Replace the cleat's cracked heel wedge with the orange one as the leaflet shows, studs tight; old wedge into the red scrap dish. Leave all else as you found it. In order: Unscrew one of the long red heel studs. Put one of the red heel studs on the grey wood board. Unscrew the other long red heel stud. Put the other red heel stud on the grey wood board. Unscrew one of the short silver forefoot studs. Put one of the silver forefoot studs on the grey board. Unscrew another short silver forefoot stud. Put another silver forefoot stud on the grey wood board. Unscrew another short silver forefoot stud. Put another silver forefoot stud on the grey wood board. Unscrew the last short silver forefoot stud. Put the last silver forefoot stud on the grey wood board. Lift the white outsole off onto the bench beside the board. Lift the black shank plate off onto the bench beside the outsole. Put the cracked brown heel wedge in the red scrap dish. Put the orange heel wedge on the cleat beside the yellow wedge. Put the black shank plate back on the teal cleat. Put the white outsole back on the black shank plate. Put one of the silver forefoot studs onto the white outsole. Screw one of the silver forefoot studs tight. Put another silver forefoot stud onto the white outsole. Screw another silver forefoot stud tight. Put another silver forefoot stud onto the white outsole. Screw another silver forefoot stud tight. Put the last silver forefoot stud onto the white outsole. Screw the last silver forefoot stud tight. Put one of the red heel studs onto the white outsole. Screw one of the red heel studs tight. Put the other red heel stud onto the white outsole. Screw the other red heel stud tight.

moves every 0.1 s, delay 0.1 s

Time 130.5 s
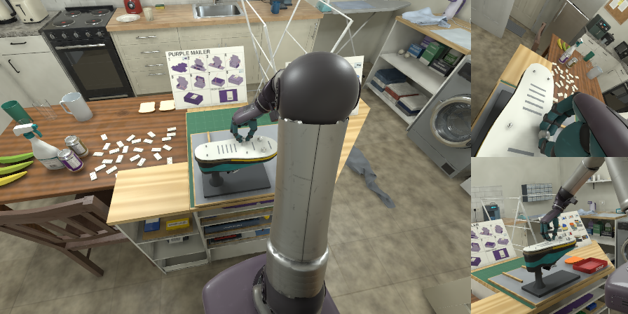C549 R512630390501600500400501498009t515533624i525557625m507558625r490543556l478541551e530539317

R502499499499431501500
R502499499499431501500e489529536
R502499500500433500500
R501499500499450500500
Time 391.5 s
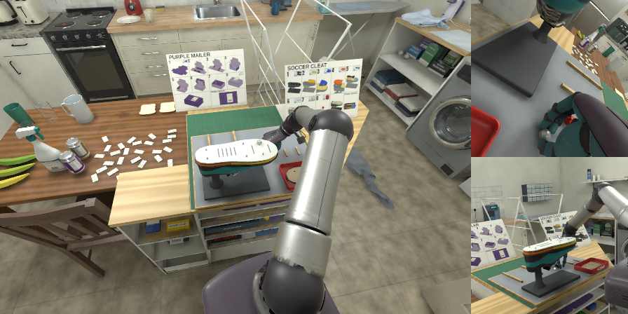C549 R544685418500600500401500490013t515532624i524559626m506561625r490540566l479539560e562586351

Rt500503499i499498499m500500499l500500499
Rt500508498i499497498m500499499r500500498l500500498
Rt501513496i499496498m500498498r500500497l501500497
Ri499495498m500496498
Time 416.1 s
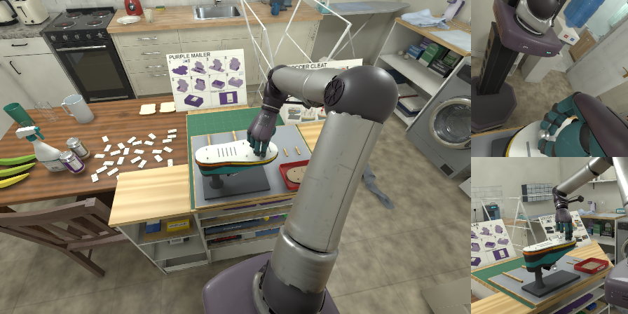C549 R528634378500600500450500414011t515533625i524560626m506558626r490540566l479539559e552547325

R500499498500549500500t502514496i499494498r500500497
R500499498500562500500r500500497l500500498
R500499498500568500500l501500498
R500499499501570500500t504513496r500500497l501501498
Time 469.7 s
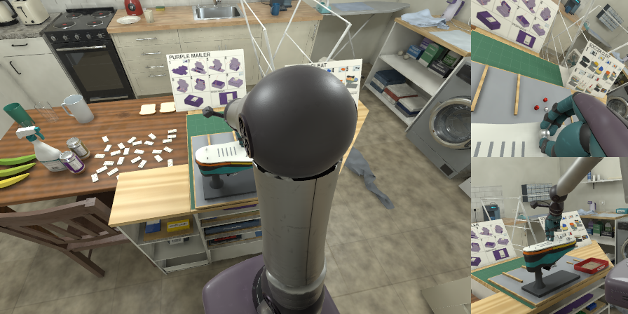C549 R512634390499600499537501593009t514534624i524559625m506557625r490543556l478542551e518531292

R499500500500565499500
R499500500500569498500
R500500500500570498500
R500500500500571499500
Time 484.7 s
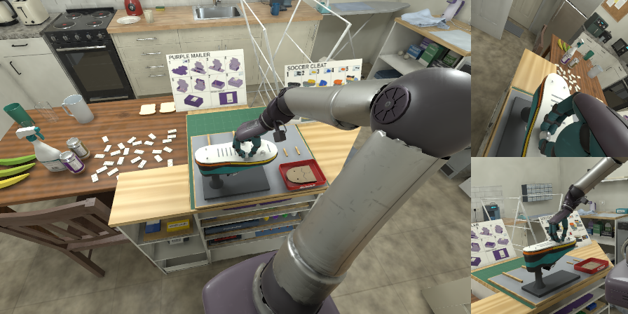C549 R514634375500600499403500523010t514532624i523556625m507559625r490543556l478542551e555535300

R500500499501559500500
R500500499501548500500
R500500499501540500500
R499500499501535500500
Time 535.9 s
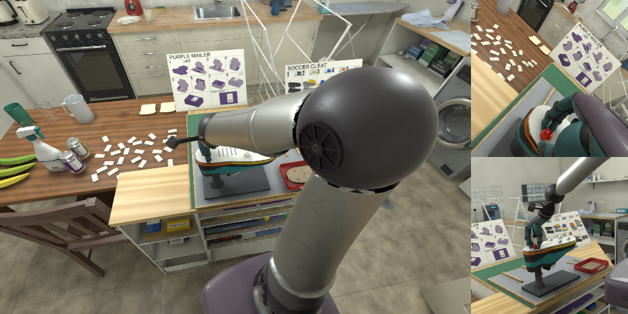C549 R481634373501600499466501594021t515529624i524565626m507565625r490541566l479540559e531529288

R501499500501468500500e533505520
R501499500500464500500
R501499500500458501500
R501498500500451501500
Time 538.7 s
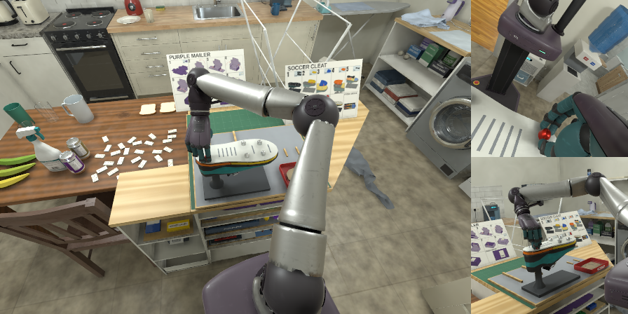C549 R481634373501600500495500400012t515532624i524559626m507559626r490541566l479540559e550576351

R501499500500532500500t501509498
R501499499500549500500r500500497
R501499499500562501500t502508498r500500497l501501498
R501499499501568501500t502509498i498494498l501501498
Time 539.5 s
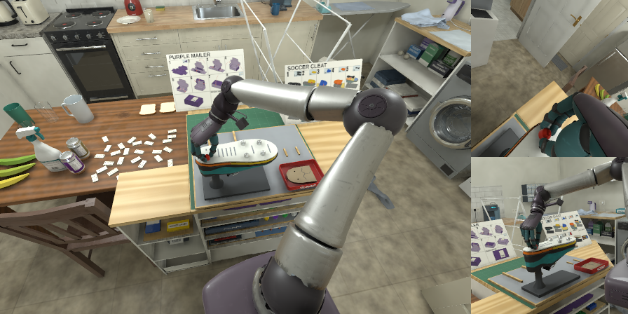C549 R481634373501600500407501464010t514534624i524559625m506558625r490540559l479541553e568561333

R500499499501571501500r500501498l500501498
R500499499501569501500
R500499499501560501500r500501498
R500499499501550500500
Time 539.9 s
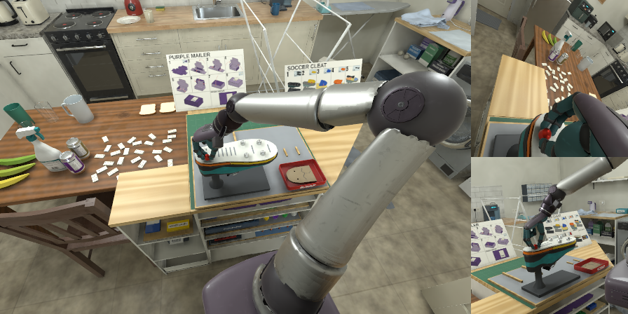C549 R481634373501600499409501541010t514533624i524559625m506557624r490541557l478542551e562542311

R500499499501542500500
R500499499501538500500
R500499499501535500500
R500498499501532500500
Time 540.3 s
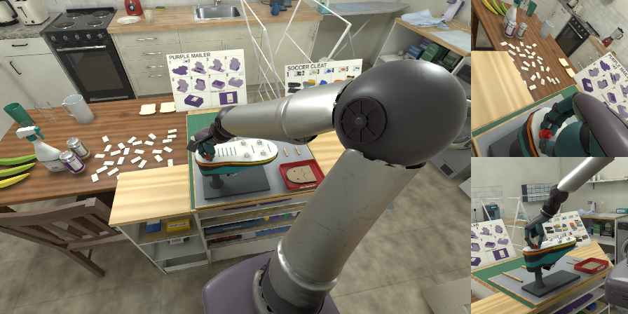C549 R481634373501600499439501579010t514533624i524559625m506557624r490542556l478542551e542531296

R500498499501531500500
R500498499501530500500
R500499499501533499500
R500499499501537499500
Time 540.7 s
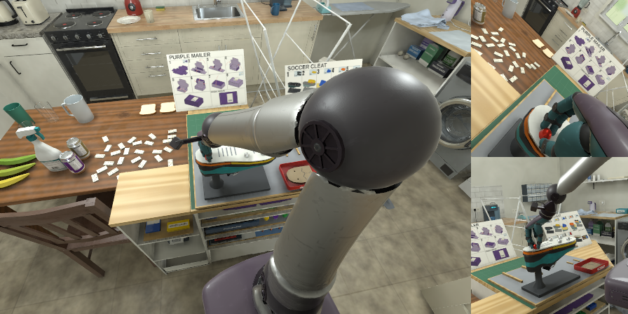C549 R481634373500600499470501595010t514534624i524559625m506558625r490542556l478542551e531529288

R500499500501541499500
R500499500501547499500
R500498500501555499500e479507527
R500498500501563498500
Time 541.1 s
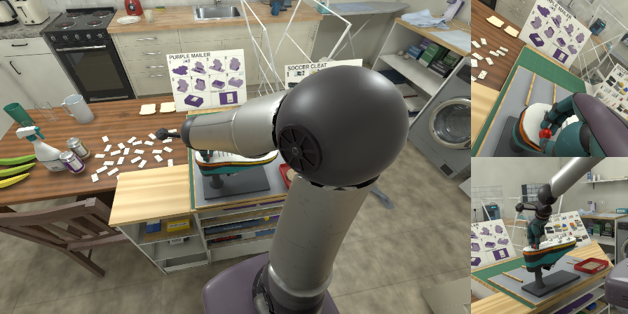C549 R481634373499600499524501597010t514534624i524559625m506558625r490542556l478542551e524530291

R500498500501568498500
R500499500501570498500
R500499500500571498500
R500499500500571498500
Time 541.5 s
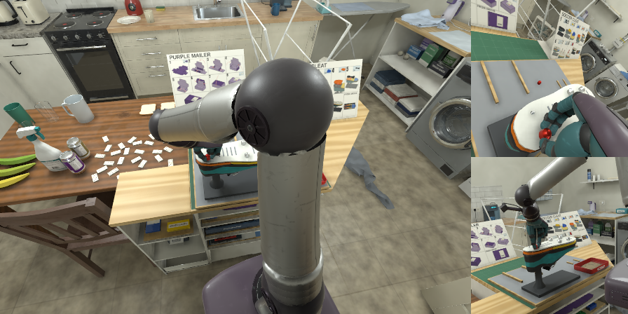C549 R481634373499600500579501561010t514534624i524559625m506558625r490542556l478542551e517533301

R500499500499571499500
R500499500499570499500e475528540
R501499500499570499500
R501498500499560499500
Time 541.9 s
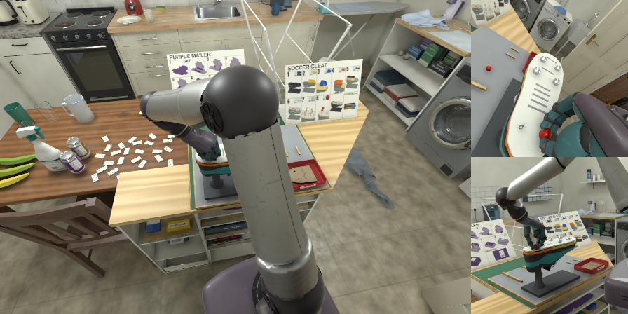C549 R481634373499600501599501486010t514534624i524559625m506558625r490542556l478542551e507541313

R501498499499540499500
Rt505511497r499501500
hold
Rt504510498m500497499
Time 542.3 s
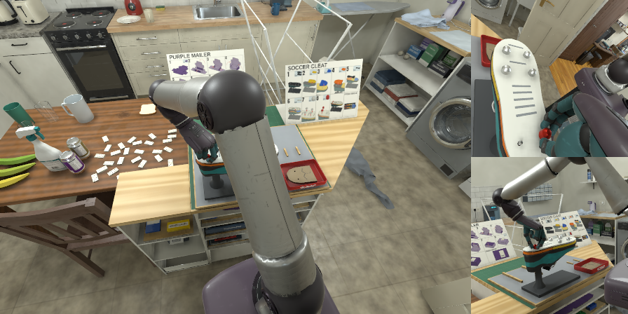C549 R481634372500600501584500445010t514534624i524559625m506558625r490543556l478542551e504546320

Ri498493498
Rt502508498i499494499
Rt501503499i500498500m500499500
R502498500500499500500t500499500i500501500m500501500
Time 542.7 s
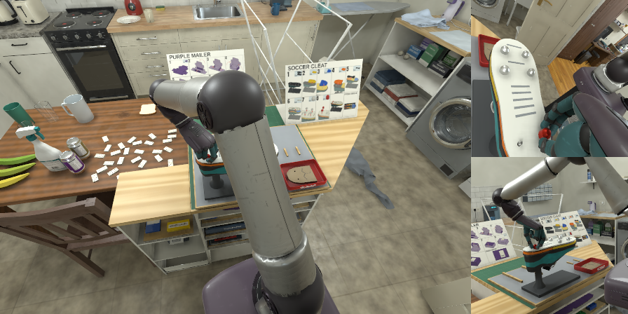C549 R481634372500600500583500444010t515534625i524560626m506558625r490543556l478542551e504547320

R502498500500495500500t500497499i500503499m500503499
R501499500500487500500t500496499i500504499m500504499
R501499499500470500500t500497500m500503500
R501500499500452500500
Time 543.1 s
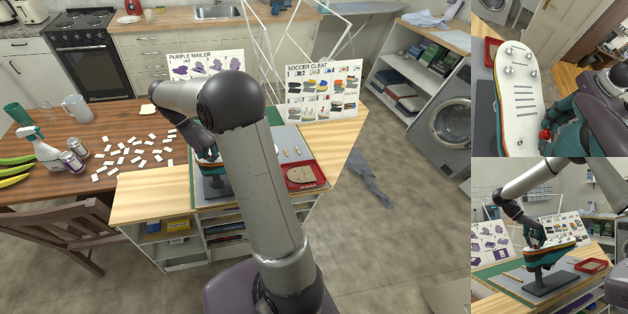C549 R481633373500600500587500452017t515530624i524563625m506562624r490543556l478542551e504546320

R501499499500439500500m500502500r500500503l500499503e516479473
R501499499500433500500m500502500r500499504
R501499499500430500500r500498507l501498506
R501499499500429500500m501501501
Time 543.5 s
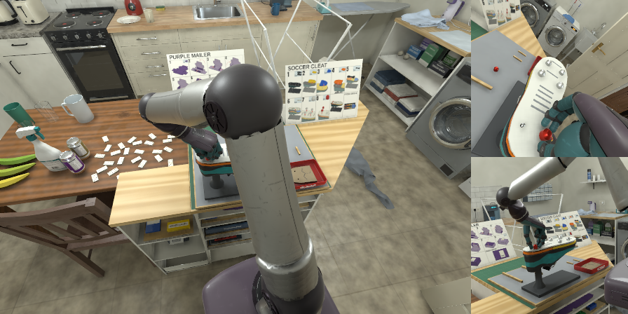C549 R481634373500600500599500515020t515529624i524564625m506564625r490542559l478541554e508540312

R501499499500429499500r500500503l500500503
R501499498500429499500i499501500r500500502l500500502
R501499498500429500500r500500502l500500502
R501499498500430500500
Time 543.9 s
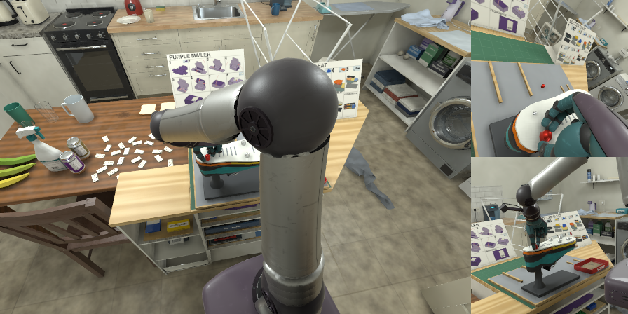C549 R481634373500600499559500581021t515529624i524565625m507565626r490541564l478540558e518533300

R501498498501439501500
R502498498501449501500r500499501
R502499499501458501500
R502499500501462501500e517499496
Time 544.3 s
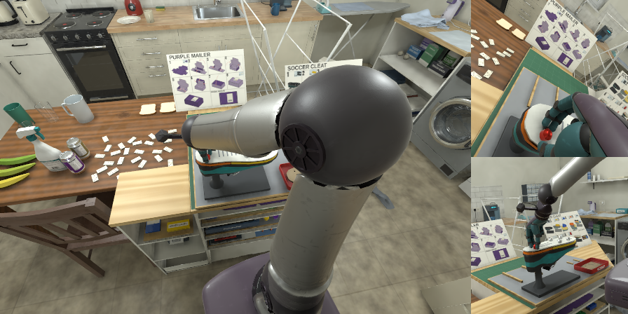C549 R481634373501600499495501600021t515529624i523565625m507565626r490540566l478539559e527529289

R502499501501465501500
R502499501501467501500
R502499501501468501500
R501498501501468501500
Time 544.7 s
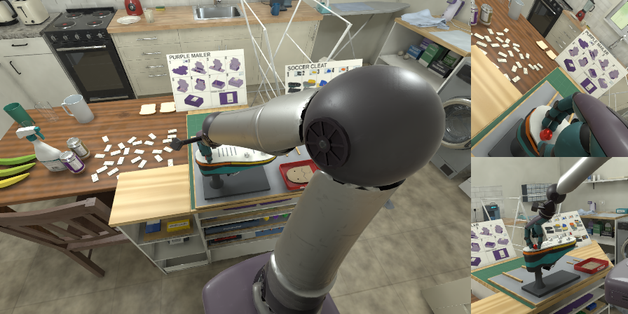C549 R481634373501600499457501590021t515529624i523565625m507565626r490540566l478539559e532529289

R501499500500463501500
R501498500500456501500e564521542
R501497500500449501500
R502497500500442502500
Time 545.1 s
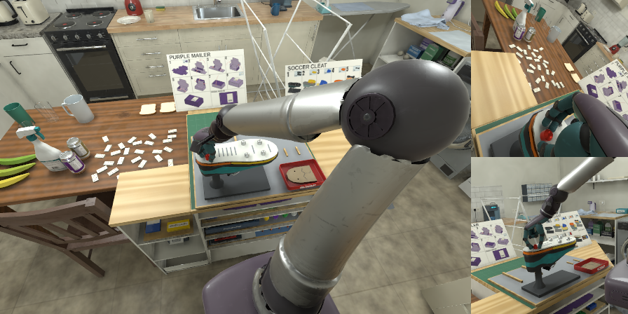C549 R481634373502600499424502565021t515529624i523565625m507564625r490540566l478539559e545532297

R502497500500436502500e565555566
R502498501500432501500
R502499501500430501500
R501501500500429500500
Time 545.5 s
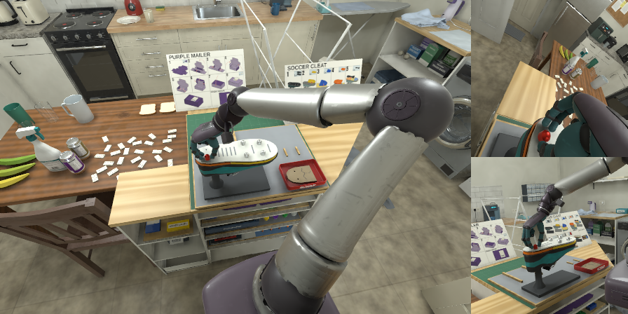C549 R480633373500600500400500500021t515529624i523565625m507564626r490540566l478539559e566547317

R501502499500429500500
R501502499500429499500
R501502499500429499500
R501502499499429498500
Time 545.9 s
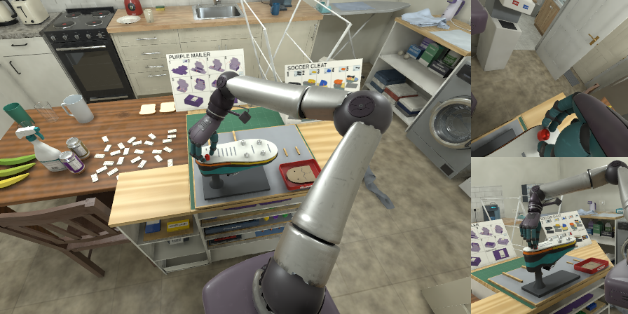C549 R481633373499600501430500428021t515529624i523565625m507564626r490540566l478539559e566565337

R500501499499432498500
R500501498499451498500
R500500499500472498500
hold
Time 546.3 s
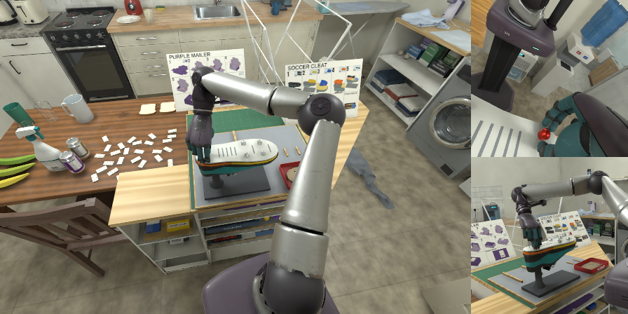C549 R481633372499600500490500400021t515529624i523565625m507564626r490540566l478539559e552574349

R501500499
hold
hold
hold
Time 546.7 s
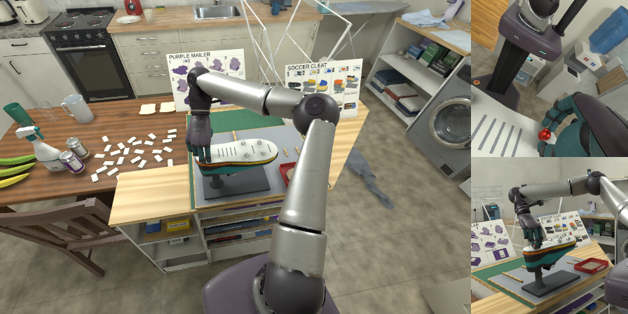C549 R481633373500600500496500400021t515529624i523565625m507564626r490540566l478539559e550574350

R500500499t500506500i500496501m500494500
hold
Ri500495500m500494500
Rt501500500i500493500
R500500499500501500500t500502499i500497499
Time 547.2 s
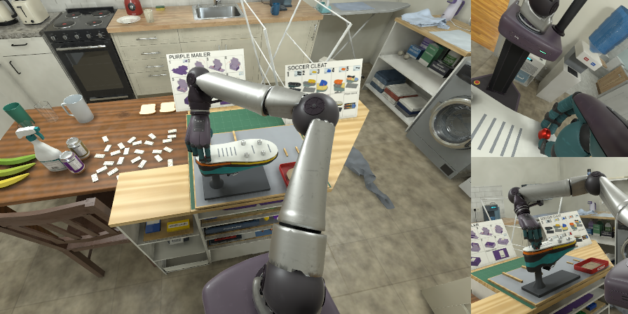C549 R481633373500600500496500400013t515533625i523562626m507560626r490540566l478539559e549574350

R501500499500502500500t501506498i500497499m499497498r500500499
R501500499500507500500t501512497i499496498m499495498r500500497l501500498
R501500499500514500500t501510497
R501499499500532500500m500497499r500500497l501501497e524494490
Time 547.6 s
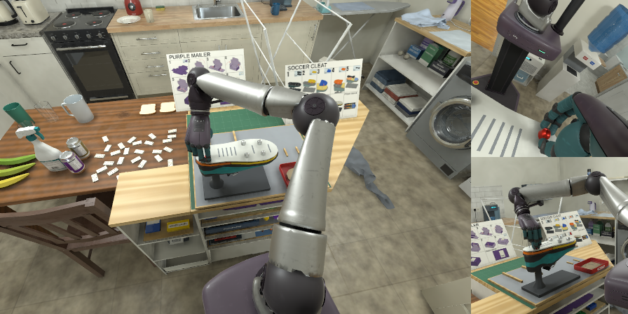C549 R481634373500600500493500400011t515533624i524560626m506558625r490540565l478539559e550574350

R501499499500549500500r500500497
R501499499500562501500m500497498l501500498
R501499499500568501500t501510497i499495498m500496498r500500497l500500498
R501499499500570501500t502511497i499494498l500500498
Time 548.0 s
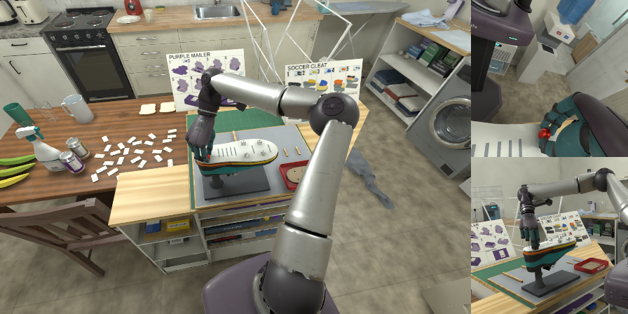C549 R481634373501600500451501413010t514534624i524560626m506558625r490540562l479540556e559570344

R501499499500571501500t502512497m500495498r500501497l500500498
R500499499500571501500r500501497l500501498
R500499498501571501500l500501498
R500499498501571500500r500501498l500501498
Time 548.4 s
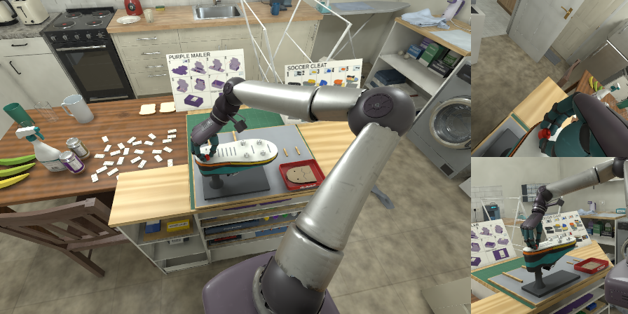C549 R481634373501600500404501473010t514534624i524559625m506558625r490541558l478540553e568556327

R500499498501569500500
R500500498501560500500
R500500499501550501500t504512496m500496498r500502499
R500500499501542501500
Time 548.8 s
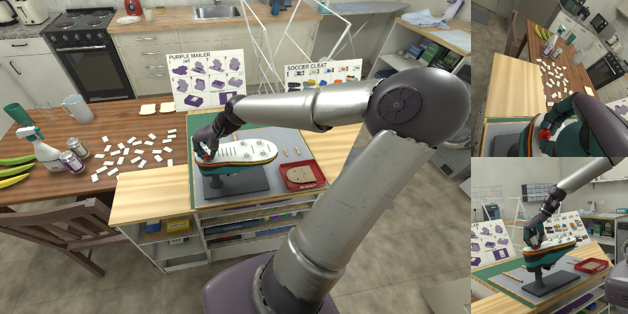C549 R481634373501600499416502554010t513534624i524559625m506557625r490541556l478541551e551535302

R500499499501538500500
R500499498501535500500
R500498498501532500500
R500498498501531500500
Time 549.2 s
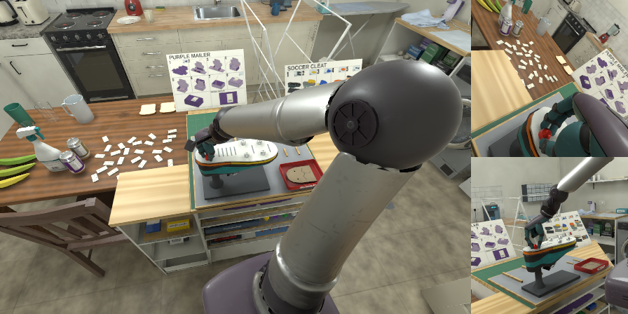C549 R481634373501600499445501584010t514534624i524559625m506557625r490543556l478541551e535530291

R500499498501531500500
R500499499501533500500
R500499499501537499500
R500499499501541499500
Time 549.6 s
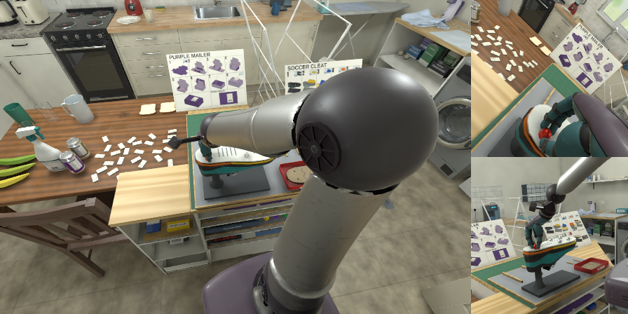C549 R481634373500600499478501598010t514534624i524560625m506558625r490543556l478541551e528529287

R499499500502546499500e485504516
R499498500502555499500
R499499500501562499500t505512497i498493498
R499498500501568499500
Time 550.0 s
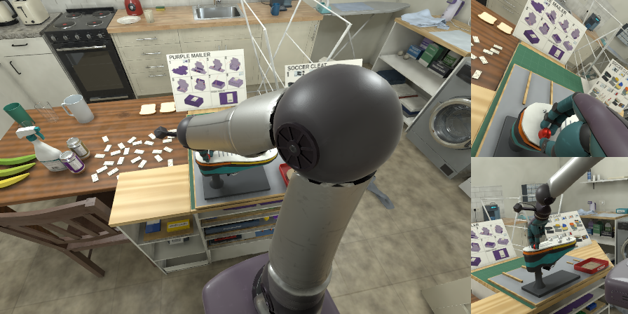C549 R481634373500600499523501597010t514534624i524560625m506558625r490543556l478541551e525530291

R500499500501570499500
R500499500501571499500
R500499500500571499500
R500499500500570499500
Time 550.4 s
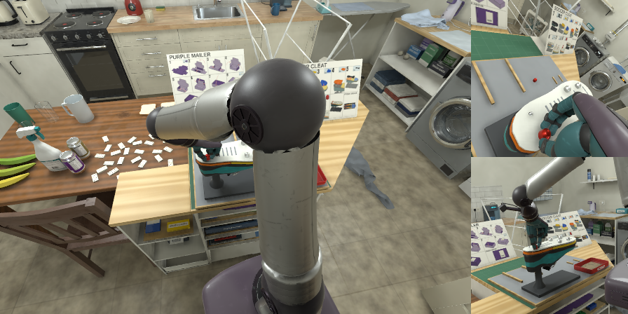C549 R481634373499600500584501554010t514533624i523559625m506558625r490543556l478541551e514535304

R500499500499570499500e474527540
R500499500499570499500
R500499500499563499500
R501499500499542499500
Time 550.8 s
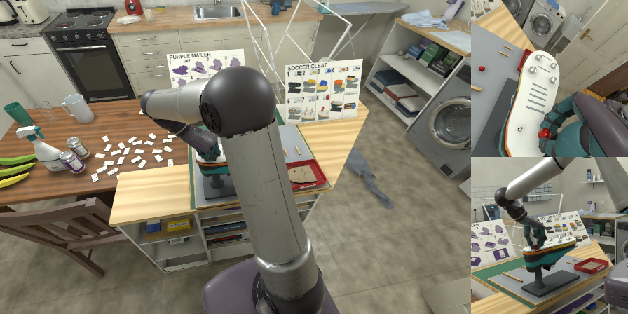C549 R481634373500600501595501469010t515534624i523560626m506558625r490543556l478541551e504545318

hold
R501499499500508500500
hold
Rt503510497m500497499
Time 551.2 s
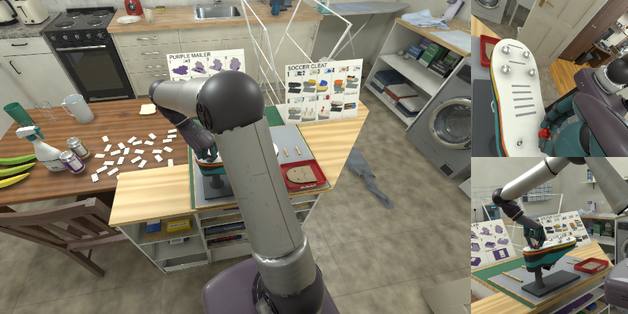C549 R481634372500600500584500445010t515534624i523560626m506558625r490543556l478541551e503547320

Rt503508498i499494498m500498500
Rt502507498i499495498
R502499500t501503499i500498499m500499499
R502498500t500499500i500501500m500500499
R502498500500495500500t500497500i500503500m500503499
R502498500500489500500t500496500i499505500m500505500
R501499500500472500500t500496500
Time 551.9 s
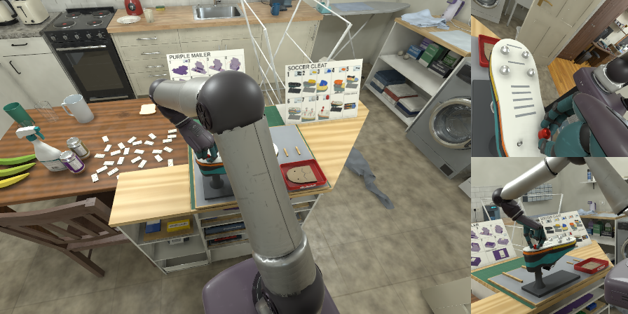C549 R481634373500600500584500445014t515532625i524562626m506560625r490543556l478541551e503546320

R501499499500454500500i500503500e509485481
R501499499500440500500t500499500i500501500m500502500r500499502l500499503
R501499499500433500500i501500500r500498506
R501499499500430500500i500499500r500498504l501497504
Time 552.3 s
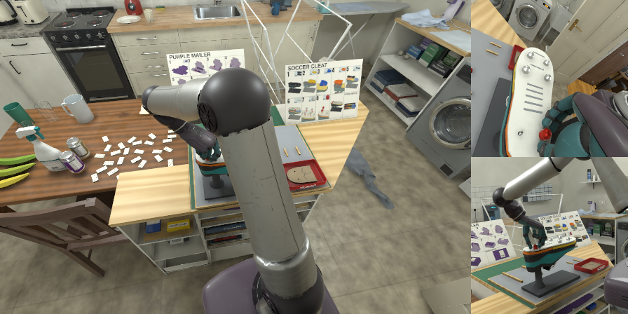C549 R481634373500600500599500484021t515529625i523566626m506564625r490543556l478541552e506542315

R501499499500429500500r500497504l501499505
R501499499500429499500i500499500r500498503
R501499498500429499500r500499503
R501499498500429500500r500500502l500500502
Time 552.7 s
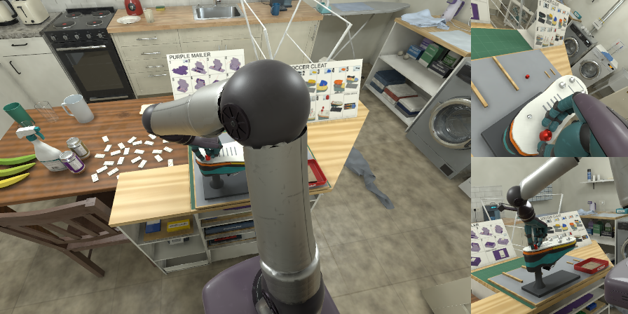C549 R481634373500600500581500559021t515529624i523565626m506565625r490539562l479539557e515535303

R502499498500430500500r500500502
R502499498501438501500r500500502
R502499498501448501500
R501499498501456501500r500501501
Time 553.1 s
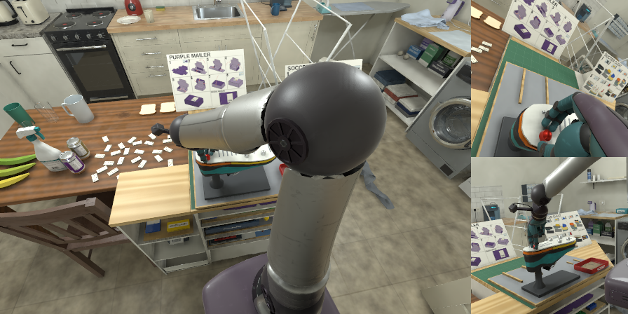C549 R481634373501600499517501599021t515529624i524565626m506565625r490539565l479539559e525530291

R501498499501461501500e518499495
R502498501501464501500
R503498501501467501500
R502499501501468501500
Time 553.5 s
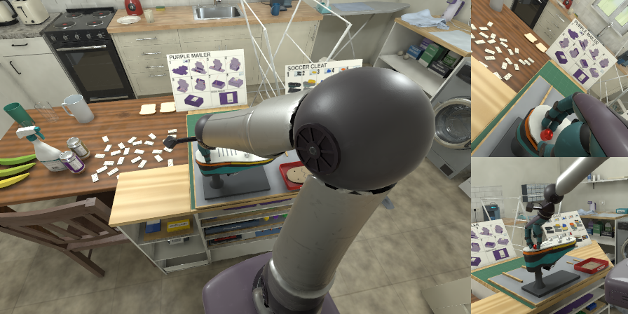C549 R481634372501600499470501595021t515529624i524565626m506565625r490540566l479539559e531529288

R501499501501469501500
R501499501500465501500
R501499500500458501500e561519541
R501497500500450501500
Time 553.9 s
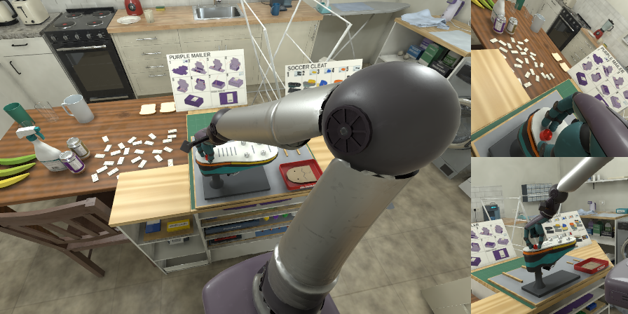C549 R481634373501600499438501579021t515529624i524565626m506565625r490540566l479539559e539530293

R502497500500442501500e574542558
R502497501501436501500
R502498501500432501500
R502500500500430501500
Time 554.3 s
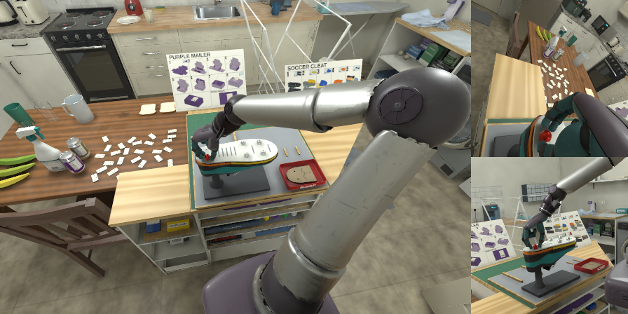C549 R480633372501600500405501530021t515529624i524565626m506565625r490540566l479539559e561541311

R502501500499429501500
R502502499499429500500
R501502499500429499500
R501502499500429499500
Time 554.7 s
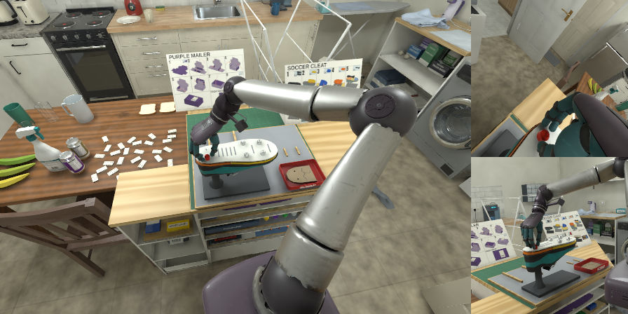C549 R480633373499600500411500454021t515529624i524565626m506565625r490540566l479539559e568561332

R500501499500429499500
R500501499499431498500
R500501499499449498500
R500501499500470498500
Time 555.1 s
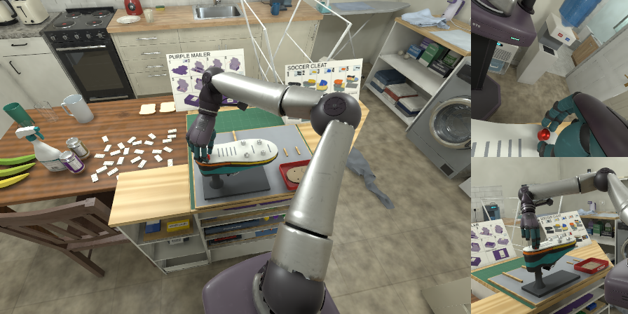C549 R481633373498600501470500405021t515529624i524565626m506565625r490540566l479539559e556572347

hold
hold
hold
R500500499500500499500
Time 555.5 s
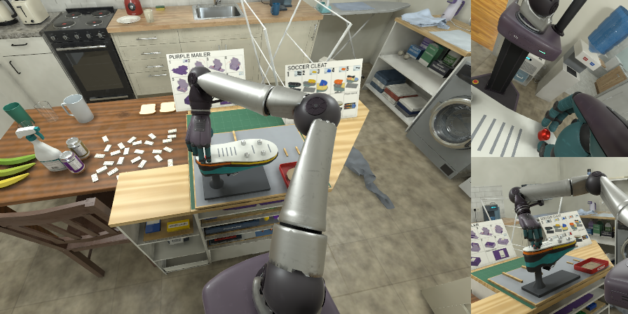C549 R481633373499600500496500400021t515529624i524565626m506565625r490540566l479539559e550574350

Rt500505500i500494500m500495500
hold
R500500499t500505500i500494500m500495500
Rt500501500m500495500
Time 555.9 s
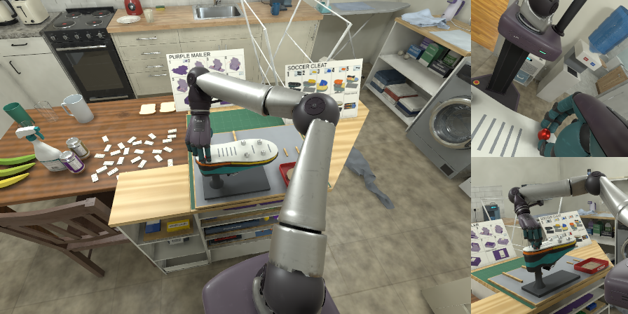C549 R481633373500600500496500400015t515532625i524561626m506561625r490540566l479539559e549574350

Ri500499499m500495500
R500500499500501500500t500502499i500497499m500499500
R501500499500504500500t501509497i499494498m500498498r500500499l500500499
R501500499500509500500t501514496i498492498m500497497r500500497l501500497
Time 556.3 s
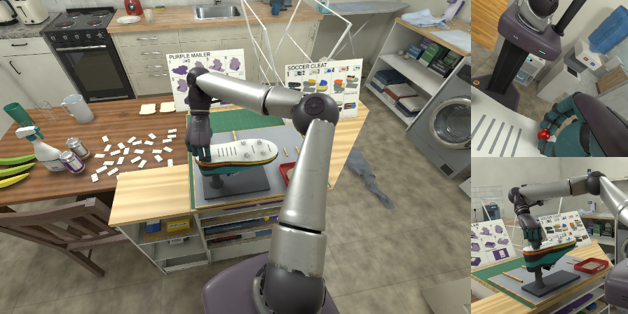C549 R481633373500600500495500400012t515532625i524560626m506558626r490540566l479539559e549574350

R501500499500521500500m500496498
R501499499501539500500r500500497
R501499499501555500500i499492497r500500497l501500498e540482475
R501499499500565500500t503512496m499495498l500500498
